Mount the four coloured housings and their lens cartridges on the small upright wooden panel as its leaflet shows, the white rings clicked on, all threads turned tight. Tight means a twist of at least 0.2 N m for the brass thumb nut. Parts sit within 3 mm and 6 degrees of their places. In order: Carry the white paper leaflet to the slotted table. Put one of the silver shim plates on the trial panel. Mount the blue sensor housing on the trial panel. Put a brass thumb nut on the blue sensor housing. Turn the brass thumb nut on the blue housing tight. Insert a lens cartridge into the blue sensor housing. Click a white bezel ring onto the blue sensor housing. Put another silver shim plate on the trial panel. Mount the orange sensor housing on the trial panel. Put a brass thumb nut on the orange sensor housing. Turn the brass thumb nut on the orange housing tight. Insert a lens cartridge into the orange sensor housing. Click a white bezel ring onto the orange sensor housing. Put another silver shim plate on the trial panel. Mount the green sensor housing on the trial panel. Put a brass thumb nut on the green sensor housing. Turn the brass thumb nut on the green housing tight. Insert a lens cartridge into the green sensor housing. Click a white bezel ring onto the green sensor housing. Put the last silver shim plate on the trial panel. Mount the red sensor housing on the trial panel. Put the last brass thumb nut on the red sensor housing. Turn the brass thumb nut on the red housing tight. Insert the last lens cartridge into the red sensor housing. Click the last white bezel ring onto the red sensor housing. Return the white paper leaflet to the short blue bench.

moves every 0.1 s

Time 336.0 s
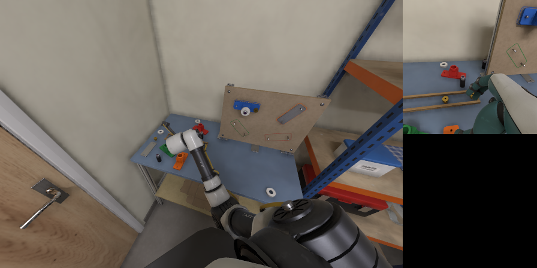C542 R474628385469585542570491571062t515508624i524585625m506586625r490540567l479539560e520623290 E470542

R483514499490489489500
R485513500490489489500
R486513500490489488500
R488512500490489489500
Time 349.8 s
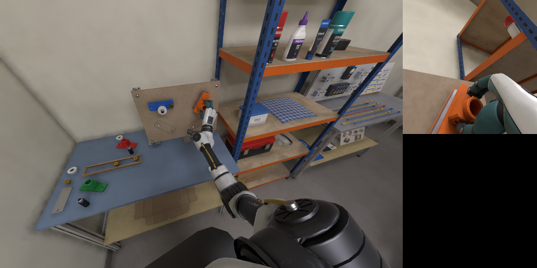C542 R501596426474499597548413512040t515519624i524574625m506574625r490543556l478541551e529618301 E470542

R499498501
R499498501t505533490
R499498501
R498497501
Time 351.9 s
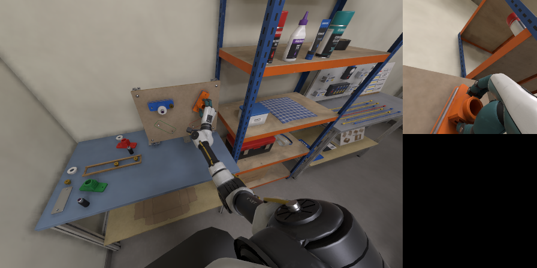C542 R500596429474499597548413512040t516519624i524574625m506574625r490543556l478541551e526616304 E470542

R499497504
R499497503
R498497503
R498497504
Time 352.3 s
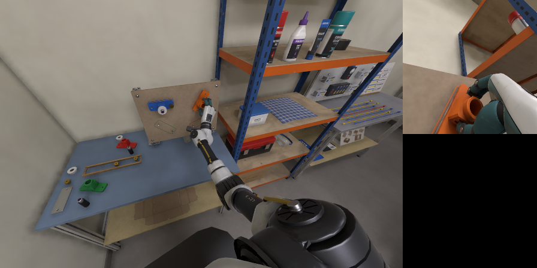C542 R499596431474499597548413512040t516519624i524574625m506574625r490543556l478541551e525614306 E470542

R498498504
R499497504
R499497502500500501500
hold
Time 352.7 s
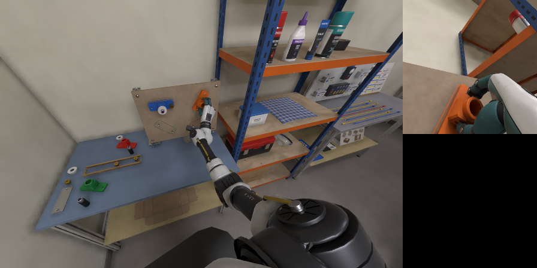C542 R499596433474499597548413512040t515519624i524573625m506573625r490543556l478541551e523613308 E470542

R500498499500500500500
Ri499483496
hold
hold
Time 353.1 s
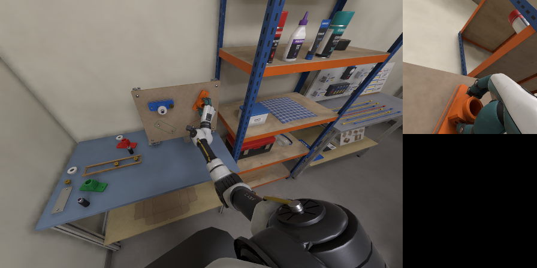C542 R499596433474499597549413512040t515519624i525573625m506573625r490543556l478541551e524613307 E470542

R499498500
hold
Rt501521496i499490498m499490498
Rt500504500i500498500m500498500
Rt500498500i500502500m500502500
Rt500497500i500504500m500504500
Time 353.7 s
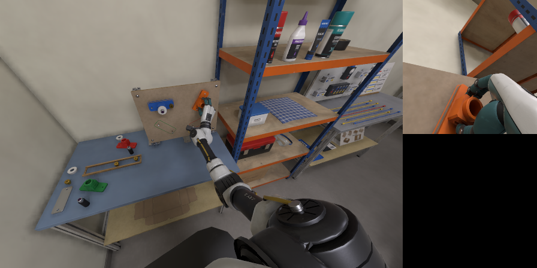C542 R499596433474499597549413512044t515516624i525575625m506575625r490543556l478541551e523613308 E470542

Rt500493500i500508500m500508500r500499501l500499501
Rt500489500i499512500m500513500r500499502l501498503
Ri499508500m500508500r500498506l501498505
Rt500497500r500499504
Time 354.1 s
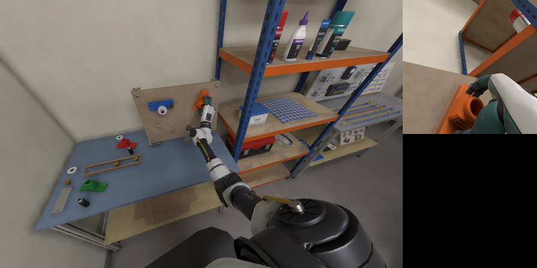C542 R499596433474499597548413512065t515506624i524586625m506586625r490541560l479539555e523613308 E470542

Rt500501500r500499506
Rt500502500i500499500r500499505l500500502
R500498496
R501498493r500500502l500500502
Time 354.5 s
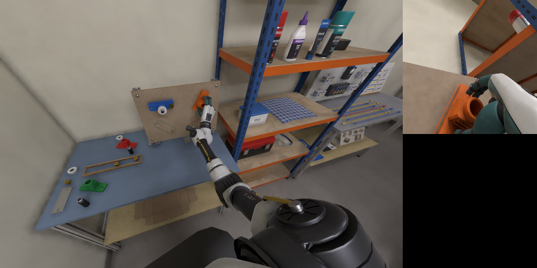C542 R499596432474499597548413512063t515507624i524585625m506586625r490540565l478539557e524613307 E470542

R503498488
R506497481l500500502
R508498474
R509498469
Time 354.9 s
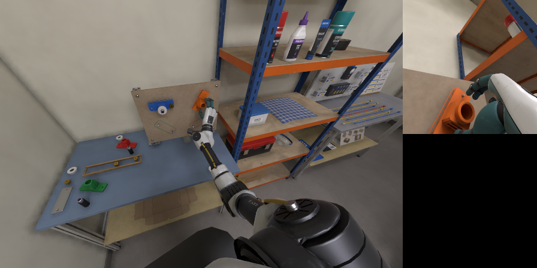C542 R502596425474499597548413512063t515507624i524585625m506586625r490540566l478539559e529618302 E470542

R507498472
R504497483l501500500
hold
R499498499
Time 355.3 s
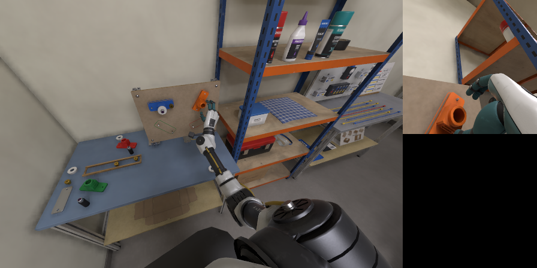C542 R503596420474499597548413512063t515507624i524585625m506586625r490540566l479539559e534621296 E470542

R499499499
hold
hold
Ri500501500m500499500
Rt500497501i499505501m499491498
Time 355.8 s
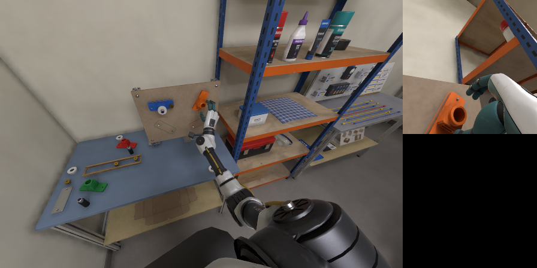C542 R503596420474499597548413512063t515507624i524586626m506585625r490540566l479539559e534621296 E470542

Rt500490501i496512501m499474486
Rt500484499i494516499m499464467
Rt500485498i494514497m501470456
Rt500490498i495507498m501485467
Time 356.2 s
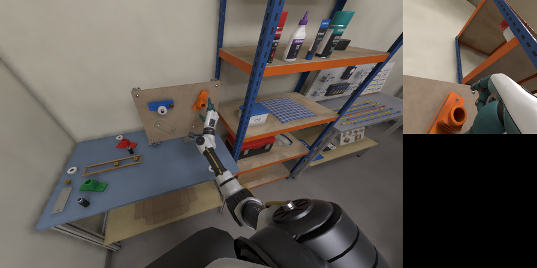C542 R503596420474499597548413512068t515492624i518603625m505548592r490540566l479539559e534621296 E470542

Ri497503499
Rm500499494
hold
R500498495500500499500t500509501i500491501m500500499
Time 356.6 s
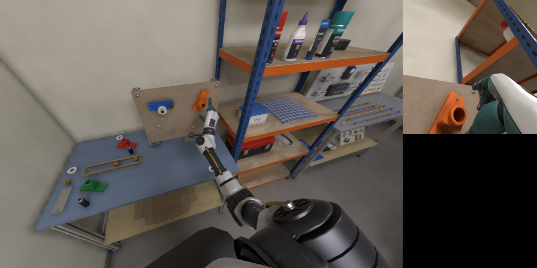C542 R503596420474499597548413512071t515488623i515605624m506543574r490540566l479539559e534621296 E470542

R501497488500498497500t500512502i500484502
R500497483500496493500t500515501i500485501
R497497484501493489500t500512500i500487500
R493498488500491486500t500510500i500489500
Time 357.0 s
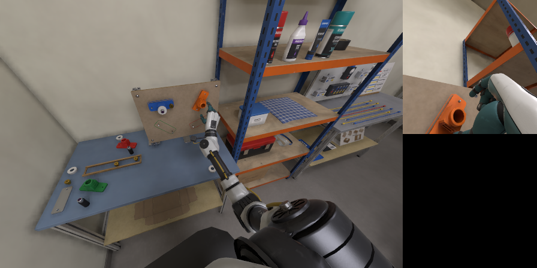C542 R502596415468502595538409514044t515506625i515585625m506543574r490540566l479539559e539623292 E470542

R490499491500490484500t500511500i500488500
R488499491499490484500t500511500i500495500
R487501490499490484500t500510500i500495500
R486503490499490484500t500504499i500493499m500500499
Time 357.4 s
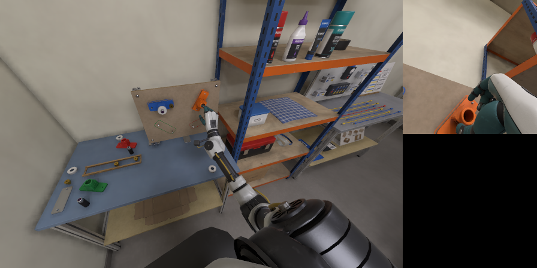C542 R497597411457511590515403519027t515518625i515576625m506543574r490540566l479539559e546623291 E470542

R486505490498490484500t500499500i500498500m500500499
R485506490498490483500t500507499i500492499
R484507489497490483500t501519496i502482496m500500497r500500497l500500498
R482510488496489483500t500501500i500501500m500500501r500500501l500500501
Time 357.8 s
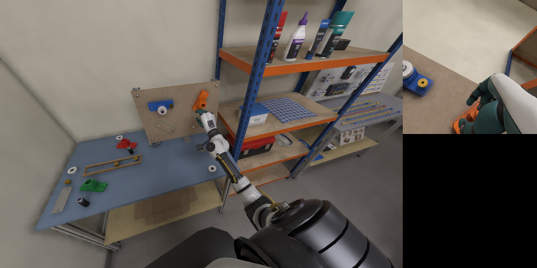C542 R491601408450525583490403523008t516529622i516562623m506543572r490540564l479539558e550623290 E470542

R481511488496490484500r500500501l500500501
R481513489495490484500
R482515489495490484500
R482516489494490484500
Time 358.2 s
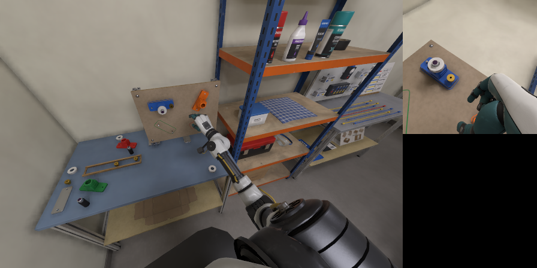C542 R484609403447541574466410526023t515520624i515573625m506543574r490540566l479539560e551622290 E470542

R482518489493491485500
R483520490493492485500
R484521490492492485500
R485522491492492485500
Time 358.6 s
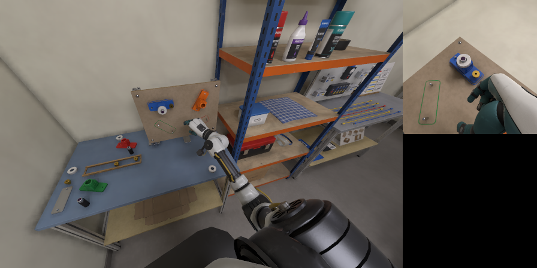C542 R478618400449559563446421530024t515520624i515573625m506543574r490540566l479539560e548623291 E470542

R486522491491492485500
R488523492491492485500
R490523492490493486500
R493522493490493486500
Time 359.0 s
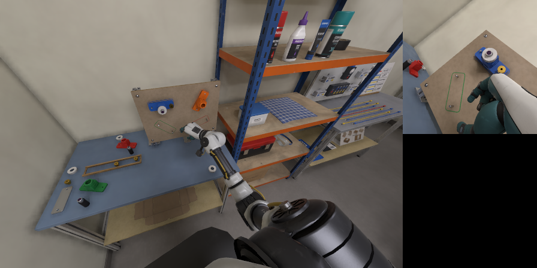C542 R474628396457575550429438533024t515520624i515573625m506543574r490540566l479539560e543622293 E470542

R494522494490493486500
R496520495490494486500
R498520495489494485500
R500516496490495487500
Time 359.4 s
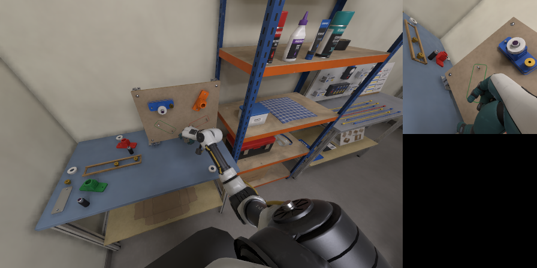C542 R473637394469588535416457533024t515520624i515573625m506543574r490540566l479539560e537621297 E470542

R500508497
R500502498
hold
hold
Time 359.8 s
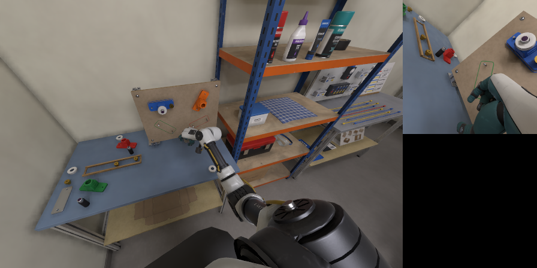C542 R473639394472591532414462534024t515520624i515573625m506543574r490540566l479539560e535620299 E470542

hold
B502500505
B506500516
B512500530
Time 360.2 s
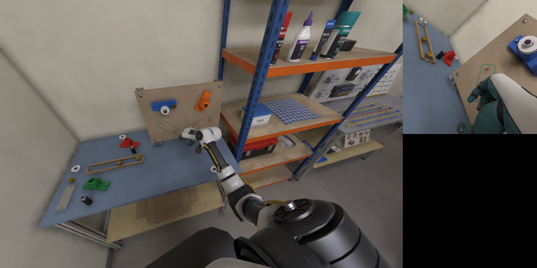C542 R473639394472590532414461533024t515520624i515573625m506543574r490540566l479539560e535620299 E470542

B518500543
R497500502499500499500 B523500554
B526501564
B529501571
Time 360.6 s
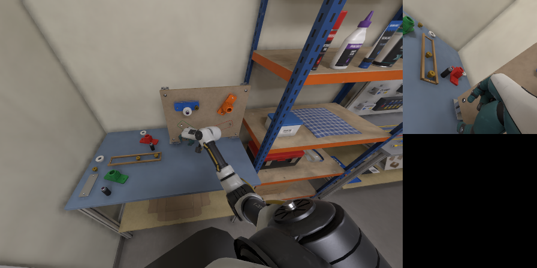C542 R473639394472591531414462534024t515520624i515573625m506543574r490540566l479539560e537619297 E470542

B531501575
B532502577
B531502576
B530501574
